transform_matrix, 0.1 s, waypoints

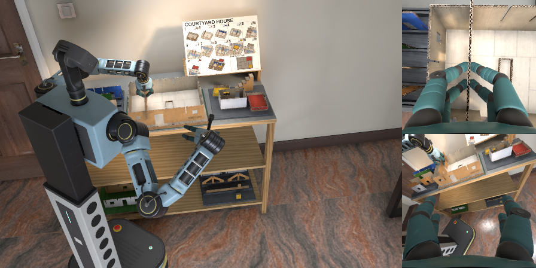R 283 -396 270, 57 62 -54, 55 -78 -32, 112, tips 19 -66 131, 19 66 131, -19 66 131, -19 -66 131. L 544 134 133, 31 32 -90, 67 -74 -4, 0, tips 19 7 130, 19 -6 131, -19 -7 131, -19 7 131. Base. Camera -699 -1097 1307, 62 44 -65, 55 -83 -4
right matrix: 0.614 0.545 0.570 0.283 0.112 -0.776 0.621 -0.396 0.781 -0.317 -0.538 0.270; gripper: 0.112; thumb: 0.019 -0.066 0.131; index: 0.019 0.066 0.131; middle: -0.019 0.066 0.131; ring: -0.019 -0.066 0.131
left matrix: 0.679 0.667 0.305 0.544 0.586 -0.744 0.321 0.134 0.441 -0.039 -0.897 0.133; gripper: 0.000; thumb: 0.019 0.007 0.130; index: 0.019 -0.006 0.131; middle: -0.019 -0.007 0.131; ring: -0.019 0.007 0.131
base: 0.000 0.000 0.000

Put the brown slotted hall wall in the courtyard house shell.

right matrix: 0.614 0.546 0.571 0.283 0.113 -0.776 0.620 -0.396 0.782 -0.316 -0.538 0.270
left matrix: 0.679 0.667 0.306 0.544 0.583 -0.744 0.327 0.134 0.446 -0.044 -0.894 0.131; thumb: 0.019 -0.014 0.118; index: 0.019 0.031 0.100; middle: -0.019 0.031 0.099; ring: -0.019 -0.031 0.101
